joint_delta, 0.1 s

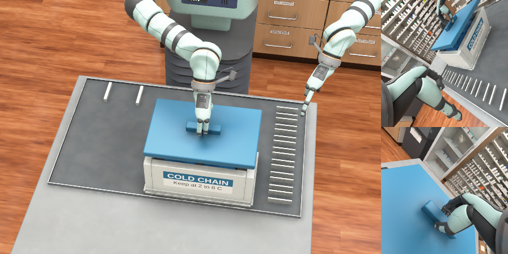R joints 110 17 -89 51 105 -81 85, 623 63 215, -6 0 -100, 100 -1 -6, 18, tips 13 23 104, 18 54 105, 3 55 105. L joints 69 105 -63 117 114 -54 22, 450 357 201, 0 0 -100, -91 41 0, 64, tips 10 5 104, 16 -29 61, 3 -114 98. Torso joints 278. Base. Camera 1768 199 1579, -64 -10 -76, -15 99 0

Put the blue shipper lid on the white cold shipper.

R504500489504506506502486t502521493i499487496m500492497 L502502501501503499499500t500499501m500500499 T498 B500500500
